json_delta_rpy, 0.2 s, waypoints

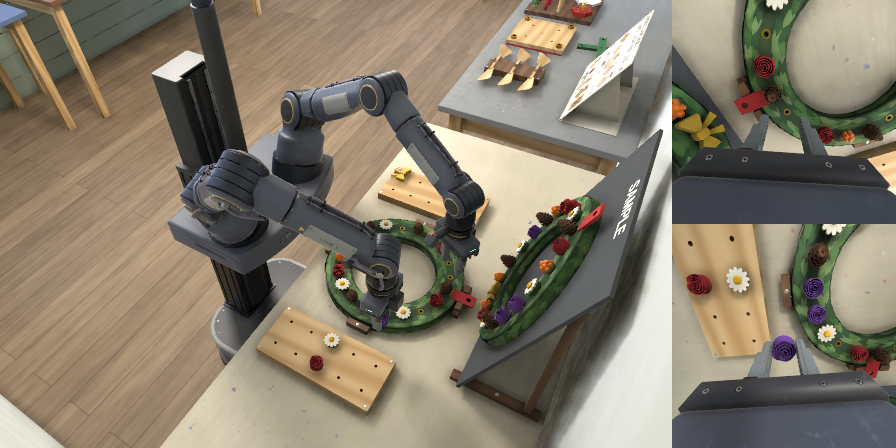R 538 -210 117, 0 0 -100, 0 100 0, 33. L 609 31 100, 0 0 -100, -88 48 0, 44. Base. Camera 825 -770 1105, -39 56 -73, 85 53 -5

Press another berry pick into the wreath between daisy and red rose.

{"right": {"position": {"x": -19.3, "y": 56.9, "z": -0.9}, "rotation": {"roll": 0.2, "pitch": 0.2, "yaw": 0.0}, "grip": 0.19}, "left": {"position": {"x": -9.1, "y": 57.3, "z": 2.6}, "rotation": {"roll": 0.0, "pitch": 0.0, "yaw": -5.0}, "grip": 0.38}, "base": {"forward": 0.1, "left": 0.1, "turn_left": 0.0}}
